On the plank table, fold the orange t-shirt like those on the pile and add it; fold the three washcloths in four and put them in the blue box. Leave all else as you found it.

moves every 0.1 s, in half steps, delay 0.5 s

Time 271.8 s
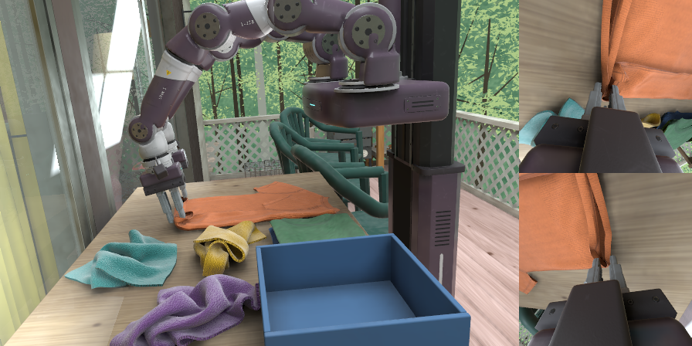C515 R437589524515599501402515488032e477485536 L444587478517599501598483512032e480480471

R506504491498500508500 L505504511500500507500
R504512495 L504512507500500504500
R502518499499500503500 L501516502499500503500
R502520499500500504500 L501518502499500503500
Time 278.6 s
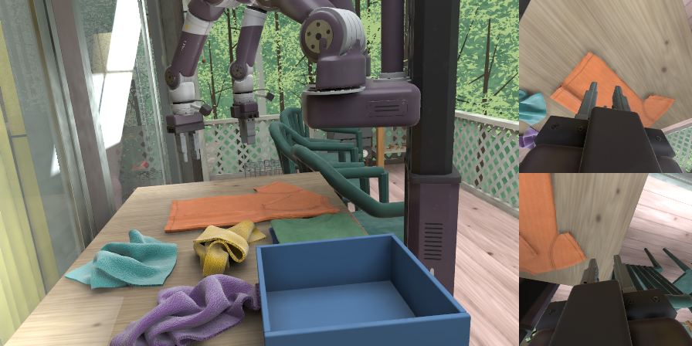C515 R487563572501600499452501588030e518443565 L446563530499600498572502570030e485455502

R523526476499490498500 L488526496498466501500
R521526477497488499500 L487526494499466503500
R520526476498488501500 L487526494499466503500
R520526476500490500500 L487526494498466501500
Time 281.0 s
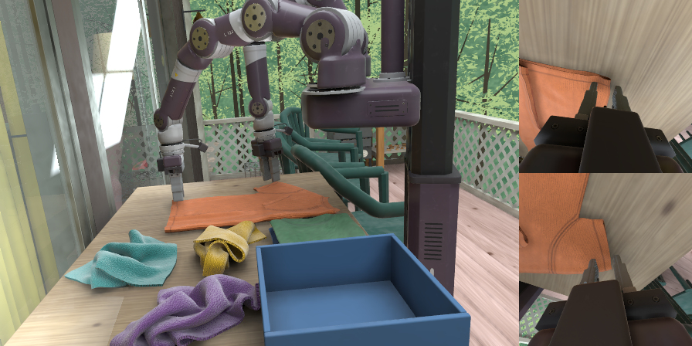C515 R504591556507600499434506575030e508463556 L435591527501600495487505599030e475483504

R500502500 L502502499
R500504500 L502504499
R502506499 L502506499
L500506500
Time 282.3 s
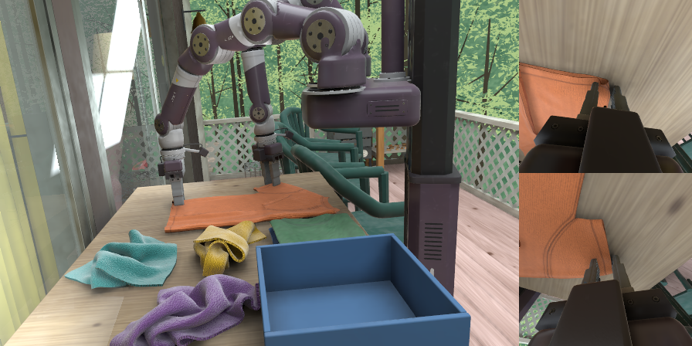C515 R504594556508600499434505575026e504467556 L435593527500600495487505599026e475486504

R505504497500502500495 L504508495500500500497
L503506493
R505506497500500500497 L503506493502500499497
L503506493
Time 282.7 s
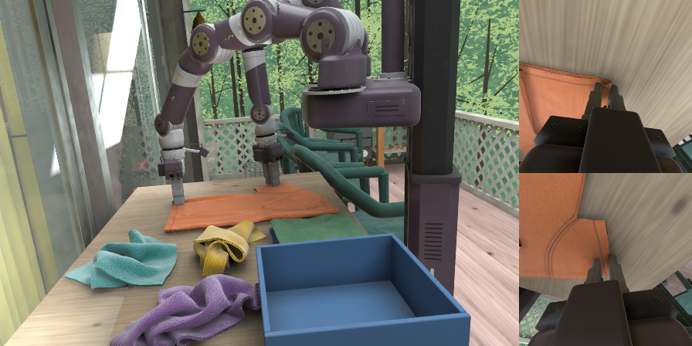C515 R505594555508600499434505575017e505467555 L435593527500600495487505599017e475486504

R505506497 L503508493499500498497
R504504495 L503506493
R506504494500500500495 L503506493
R507506496 L503508493
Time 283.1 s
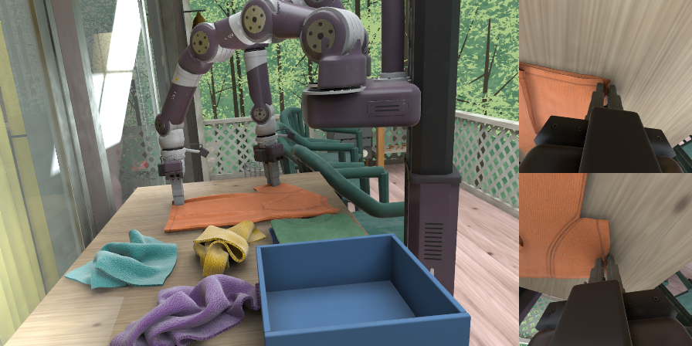C515 R505594555507600499434505575010e506467555 L435593526500600495487505599011e475485503

R505506497 L505506492
hold
R503504498
L503508498
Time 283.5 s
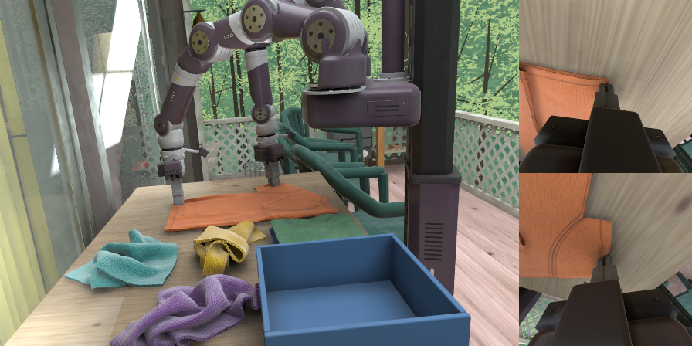C515 R506594554507600499434505575004e507467554 L435593525500600495487505599003e475485503

hold
hold
R502488496500508496500 L504500495497498499500
R504470491498516492500 L503494493493498500500
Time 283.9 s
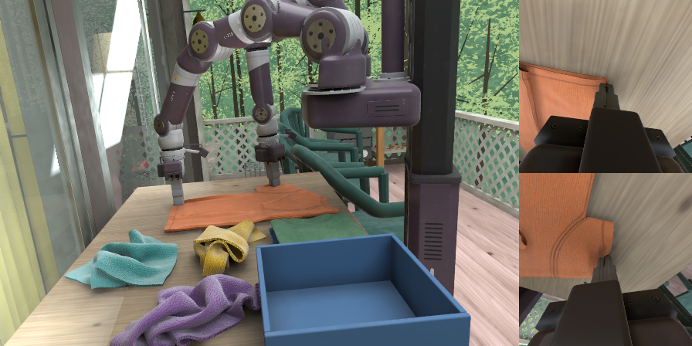C515 R506594554507600499434505575003e508467554 L435593525500600495487505599003e474485502

R502464485495520491500 L501490494493500500500
R503464482493520493500 L503488493493500500500
R504466479493520493500 L505488492493500500500
R505468478492520491500 L503488493493500500500
R505468474492520491500 L502488492494500499500
R503470470495520491500 L501490490494500499500
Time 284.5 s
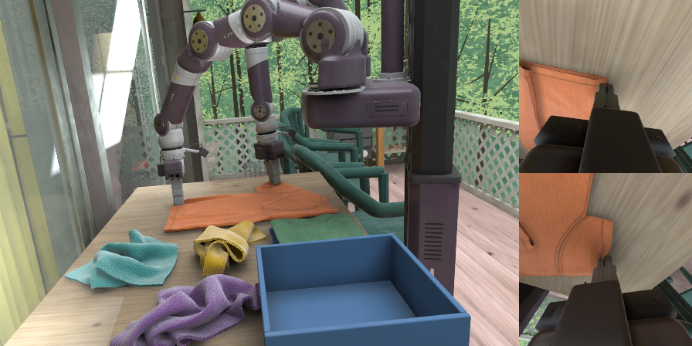C515 R507591553510600498439508579003e509464554 L435593524501600493486507599003e475484503

R503472467495520491500 L503490489493500500500
R507474465494520490500 L503492489493500500500
R506476464494520490500 L503492489493500500500
R506480461494520490500 L502492487493500500500
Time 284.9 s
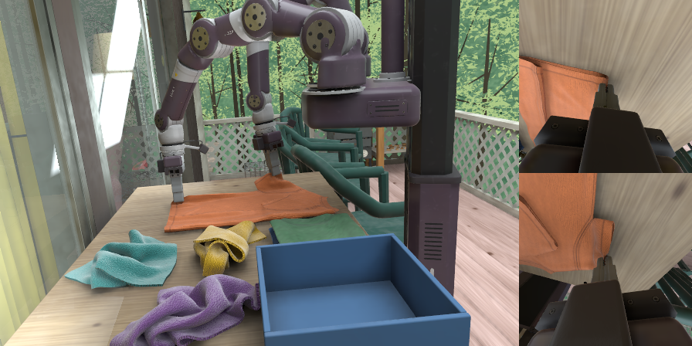C515 R507583549514599491452515586003e512458553 L436590523501599488486512598003e475483504

R505482459494518490500 L503494486493500500500
R505486459494518490500 L503494486494500501500
R507490458495520489500 L503496486494500501500
R506492456495520489500 L503496486493500500500
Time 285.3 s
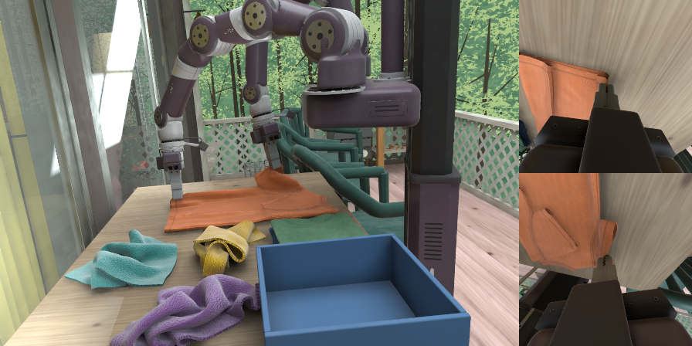C515 R508576542519597485466520592003e514453551 L436587520502599483486517598003e475481504

R506494456495520491500 L505498485492500498500
R506498456494520494500 L505500485
R507504458494520494500 L504500488494500499500
R505506459494520494500 L503500486493500500500
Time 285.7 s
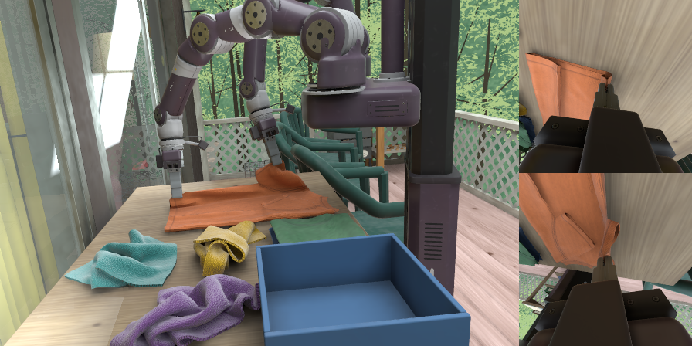C515 R509572533524595479481526595003e515451547 L436586518501598478486521597003e476480504

R505510459496520493500 L503502486493500500500
R505514459495518491500 L503504486493500500500
R505516462495518491500 L503506489493500500500
R505520466496520493500 L503506489493500500500
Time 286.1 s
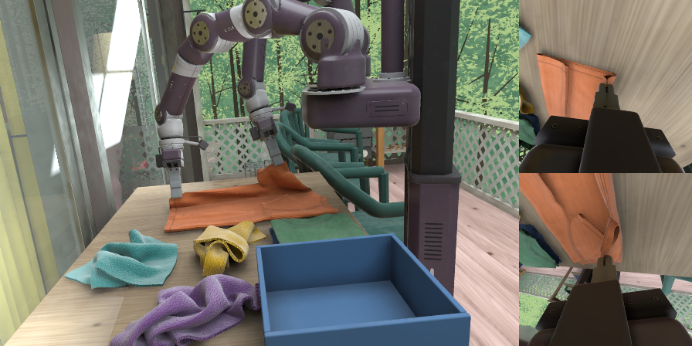C515 R510570524526592472497529596002e515451543 L437585515502597474486526596003e476480504

R504522469496520493500 L503506489493500500500
R505524471495520491500 L504506491494500501500
R504528472495520491500 L502508492494500501500
R504530476496518493500 L502510492494500499500
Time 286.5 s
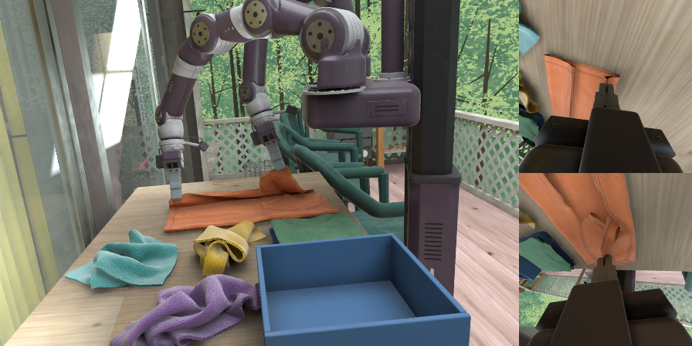C515 R511572515527590466512532594002e514454539 L437585512502595469486531594003e476481504

R502532480496518493500 L503510493494500499500
R501534483495518491500 L503510493493500500500
R504536488495518491500 L502510496493502500500
R502534492496518490500 L502512496494502501500
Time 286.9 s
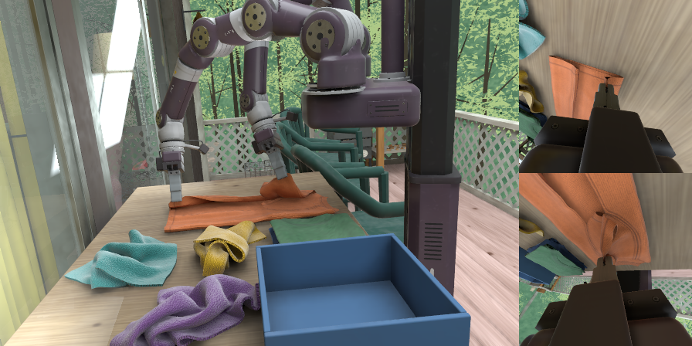C515 R512576508527587459528533590002e513459537 L438586510502593465486535592003e476483504

R501520494
R502508499499504498500
hold
hold
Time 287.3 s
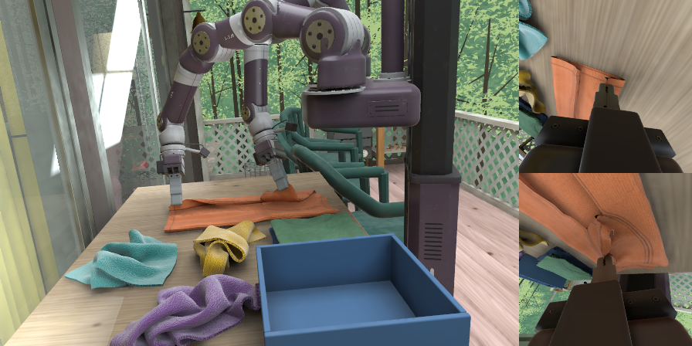C515 R512583503527584453542534585002e511467535 L438588508503592460486540591003e475486505

hold
R502498499504500502511 L500500500504500500507
R502494499509500504524 L500498500509498499517
R502494499512498504500 L502496499512498500500
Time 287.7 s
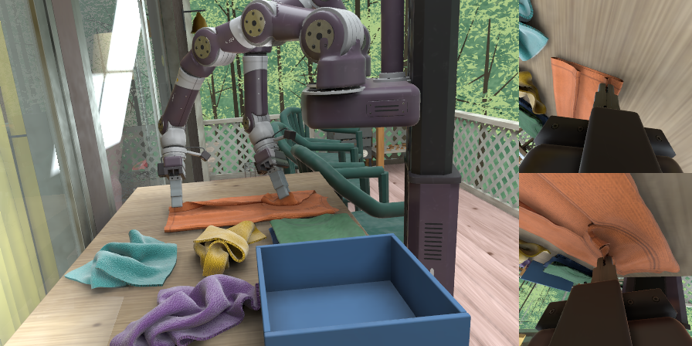C515 R513587502527582449550533580002e509472535 L438590508502591458487542590003e476488505

R502494499511498503513 L503496501510500501510
R500492500509498504500 L500496500510500501500
R500492500509498504507 L502500499512500500500
R499496503514498503500 L502502499514500501500
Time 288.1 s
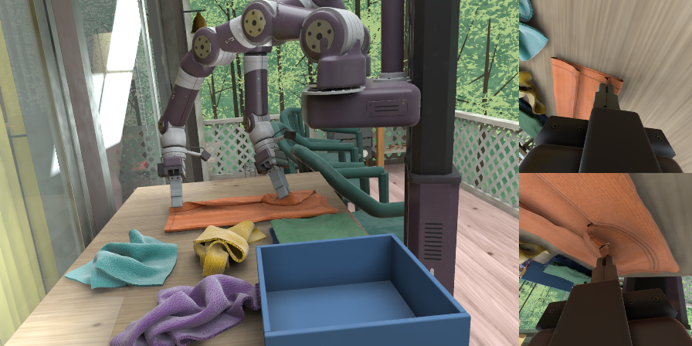C515 R513587502527582450550533580014e510472535 L438590508502591459487541590009e476487505

R496496505517496504507 L502506499517500501503
R493496507516496507500 L503506501519500500500
R493496507516496507506 L502506499519500500500
R493496507517496504500 L502508499520500502500
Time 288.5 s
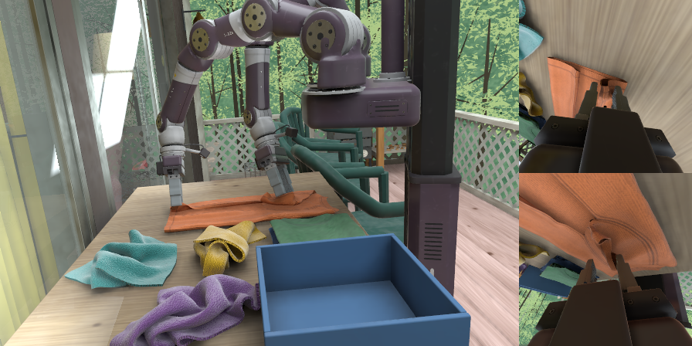C515 R512585502525587457548527583039e512467532 L438589508502594466486534593030e475483503

R493498507517496504504 L501506497518500503500
R492500510515494505500 L502504492514500501500
R491500512515494505503 L504502483510498501500
R490500514515494505500 L505502481510500501500
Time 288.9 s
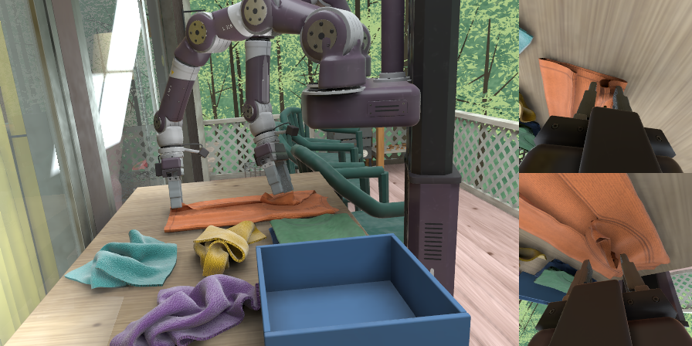C515 R511584503522592467545520587053e512463528 L438589508502598478486522597033e474479499

R490500514515494505503 L502502480510500501500
R490500514515494505500 L505504481509500499500
R491500512515494505500 L503502482507500500500
R495500508 L503502489506500501500
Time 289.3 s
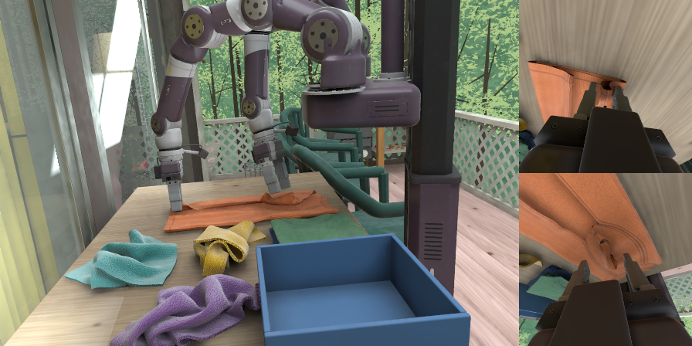C515 R509583504520596479542511590063e512460524 L438590507501600490486510599033e472477495

hold
R501502502501500502500
hold
L500500500
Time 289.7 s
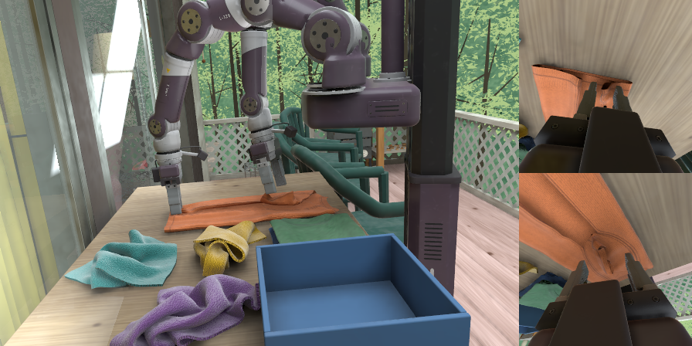C515 R506583507517598490538503593069e509458521 L438591503501600498486503599033e471475490

R503502501500500500482
R510502508500498500500 L502492499500502500500
R516502514502494499466 L502484499500504500500
R519504516503492501500 L502480499500506500500
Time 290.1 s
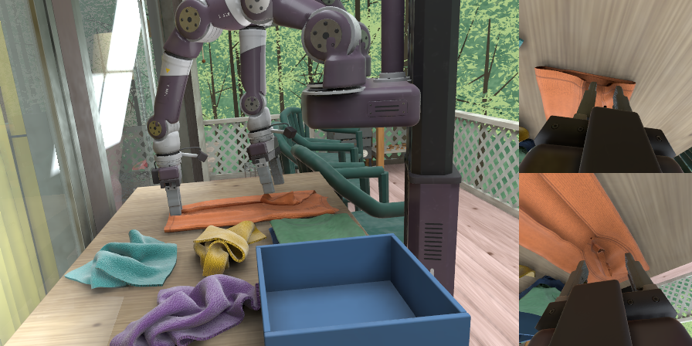C515 R505582508516599494536500593069e509457519 L438591501500600500486500599033e471474488

R519504516503492501481 L502480499500506500500
R519504516500492500500 L503482498500506500500
R519506516502492499500 L502480499500508500503
R516514511503494501500 L502480499500518500500
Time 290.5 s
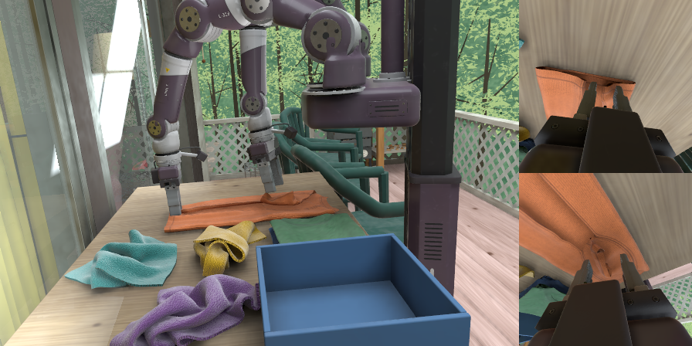C515 R506582509516599494536500593051e509457519 L438590501501600500487500599033e471473488

R512524504503494501495 L501478497500530500500
R510530501504494500500 L502480496500534500500
R508528498506496501500 L501480497500534500500
R504516488 L502486499500528500500
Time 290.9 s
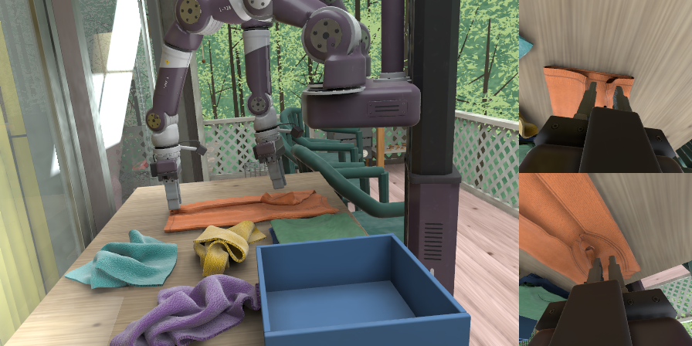C515 R510583512516599496530499595015e510457520 L438586501500600500491500600033e472469487

R500506477500498500500 L502494499500522500500
R499502472 L503498501500520500500
R498500471498498501500 L503498501500520500500
R498500471 L504498500500520500500
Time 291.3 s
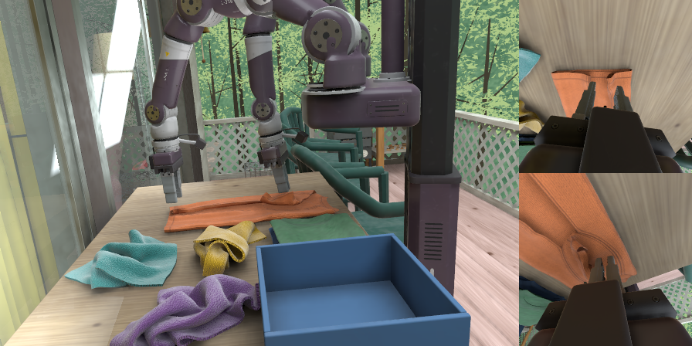C515 R513587514516599500525496597009e509461518 L438581500500600500511500599036e473465487

R498502473500498500500 L504500500500520500503
R498502473500498500500 L502500499500518500500
R497500472 L502498499500520500500
R498500471498498501500 L503498501500520500500
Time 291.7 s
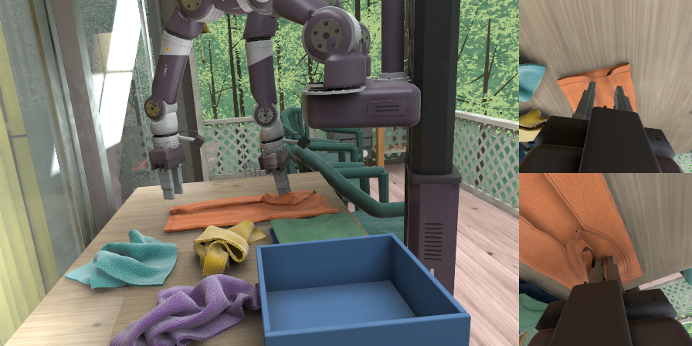C515 R513589510516599501524495597009e510463513 L438579500500600500529500596036e474463486

R498502471 L503498501500520500500
R498502471500498500500 L503498501500520500500
R497500472 L503498501500520500500
R497502472 L503498501500520500500
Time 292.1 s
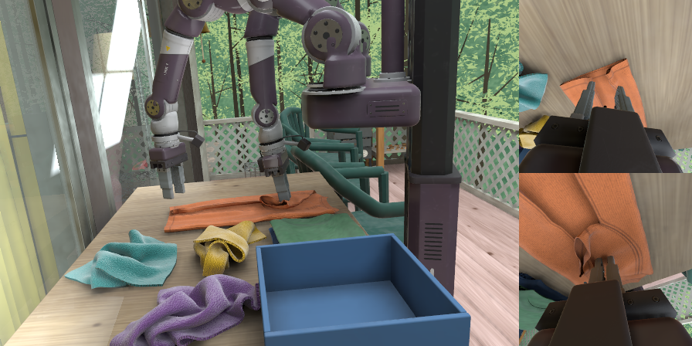C515 R512589503516599501522495597009e511464509 L439578500500600500543500590039e474463486

R498502473498498501500e504504495 L502498499500518500500e494492501
R499500484 L502498499500510500500
L503502501500504500500
L503502501
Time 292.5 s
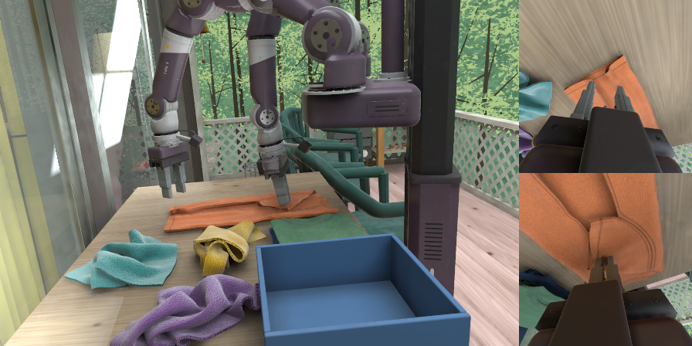C515 R511589497515599501521495598009e512464505 L439578500500600500557500582039e474462486

hold
hold
hold
hold
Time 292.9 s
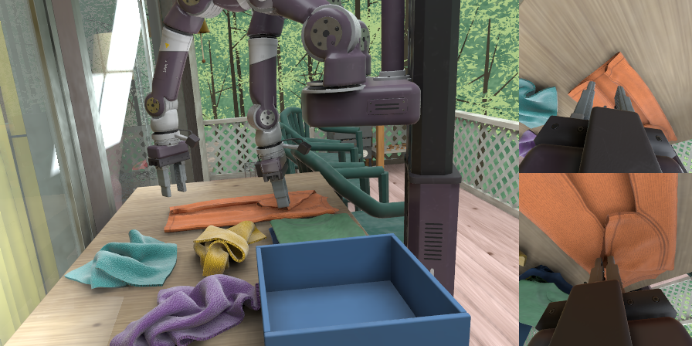C515 R511589492515599501520496598009e514465503 L439577499500600500566500575039e473461487

hold
R502502496 L503502501500502500500
R501502486 L503500501500510500500
R496498482499496498504 L503498501500518500500
R488484496497484499500 L504496500500526500500
R481472514496474500504 L507496500500532500500
R478468521496472500500 L508496502500534500500
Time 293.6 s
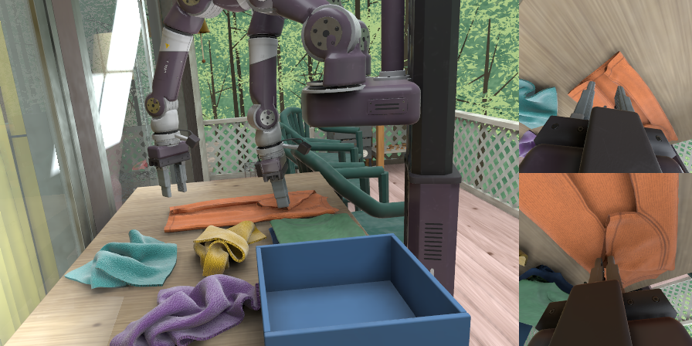C515 R511589492515599501520496598009e514465503 L439577500500600500567500575039e473461487

R478468521496472500504 L507496503500534500500
R477468519497472502500 L507494500500534500500
R477468519497472502504 L507494500500534500500
R479468520496472500500 L507496500500534500500
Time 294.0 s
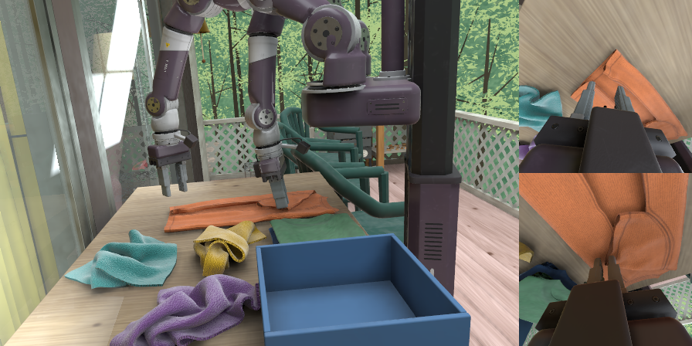C515 R509588489516599501515497599013e514464502 L440577499500600500576500565039e474461487

R481472519497476499500 L507496500500530500500
R490486511498486501500 L504498500500518500500
hold
hold
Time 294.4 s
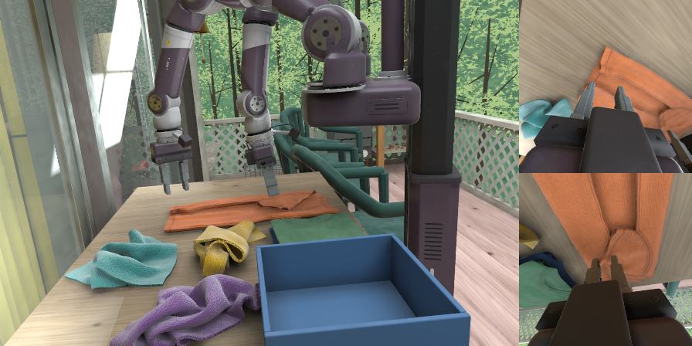C515 R504580494515599501493500600021e513457508 L441575500500600500590500544039e475459487

hold
R484498527501488502503 L500500504500508500500
R467498553498476504504 L498498508500516500500
R462498564498470504500 L496498509500520500500
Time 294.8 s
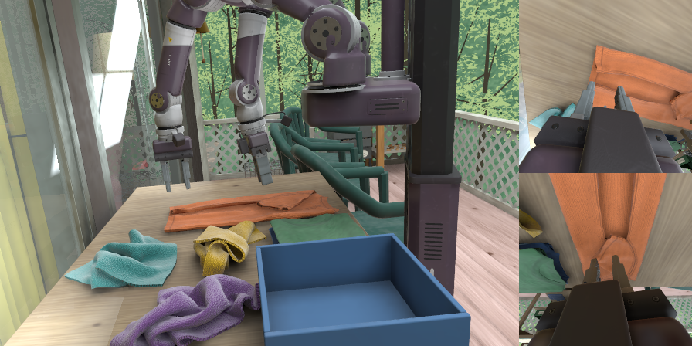C515 R500574497514599500476503597025e512453512 L442574500500600500597500524039e475458487

R463498565499470506500 L498498508500520500500
R462498564499470506500 L498498508502518499500
R461498562499470506504 L498498508503518501500
R461498562499470506500 L497498507501520502500
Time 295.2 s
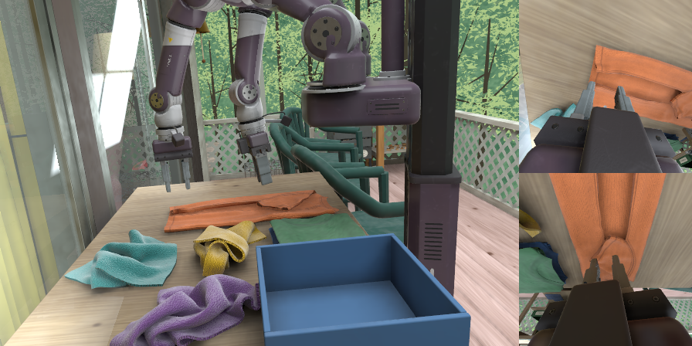C515 R499574499513599501473502596028e511452513 L442574500500600500598500522039e475458487

R462498564499470506500 L497496507500520500500
R460496565499470506500 L498496508500520500500
R459496563499472506505 L498498508500520500500
R460498565500470507500 L498498508500520500500
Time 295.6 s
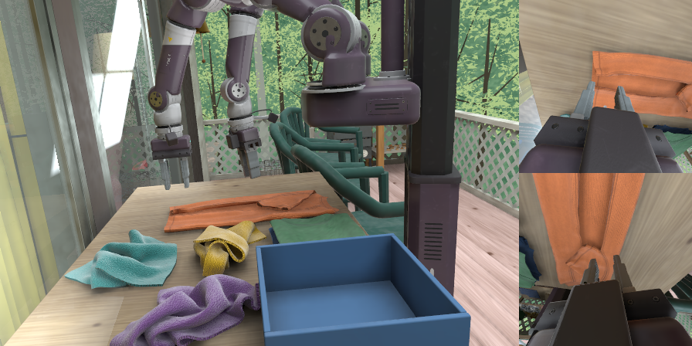C515 R490573513510599501452504588029e507451523 L441574502500600500600500507039e475458488

R462498564500470507500 L498498508500518500500
R462496564499470506500 L498496508501518502500
R463496558499472506500 L500498507501518502500
R478500537500482504500 L500500504500512500500
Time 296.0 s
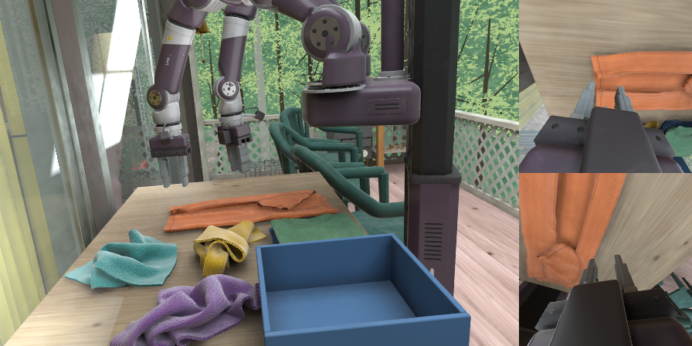C515 R481573527506600501434503575033e503451533 L440573503500600500600500492039e475458488

R494500513501494502500 L500500500
hold
hold
R500502500
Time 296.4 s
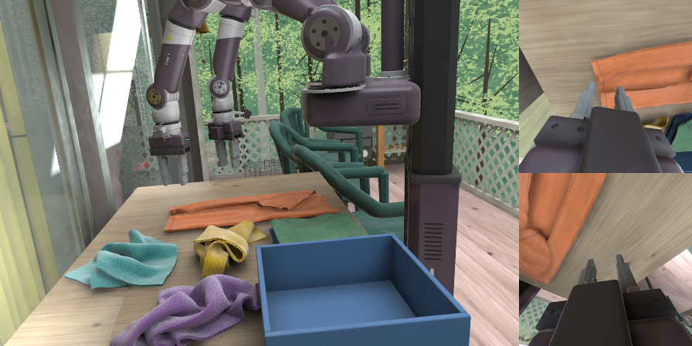C515 R472572540502600501419501558038e500451544 L439572505500600500597500477039e476458489

hold
B500500504
B501501516
B502501533
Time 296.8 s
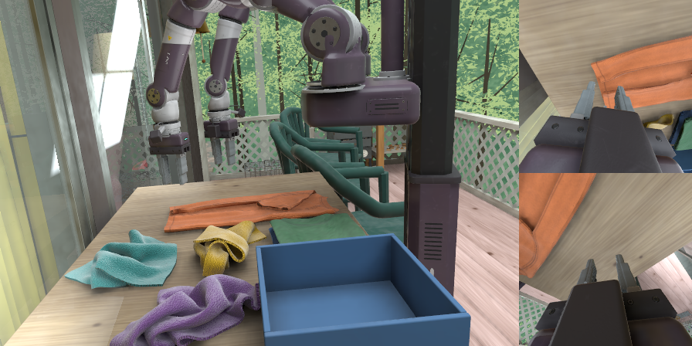C515 R469571545501600501414500552038e500451547 L439572506500600500596500472039e476458489

B503502548
B504503559
B504503565
B503502566
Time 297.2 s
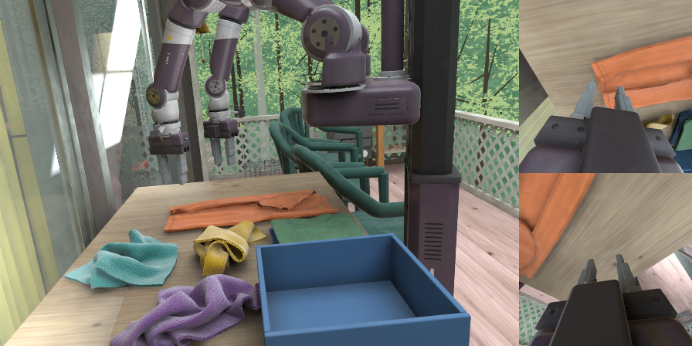C515 R469572545501600501414500551038e500452547 L439572505500600500596500473039e476458489

B503502560
B503502548
B502502534
B501501516
